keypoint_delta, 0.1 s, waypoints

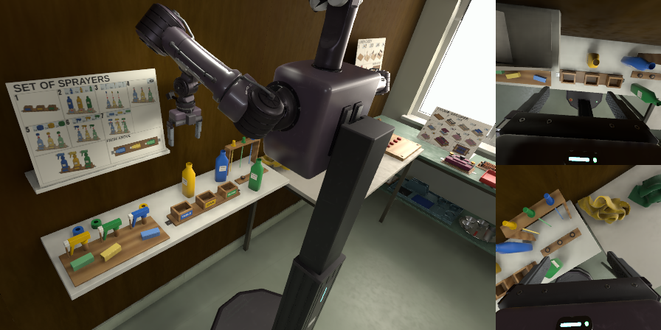R 250 634 1281, -13 94 33, 95 3 31, 110. L -170 560 1025, 0 100 0, 71 0 71, 110. Base. Camera 1691, 7 53 84, 99 -13 0

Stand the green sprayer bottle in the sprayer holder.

R460520461496498489481492525 L500500500500500500500500500 B500500500
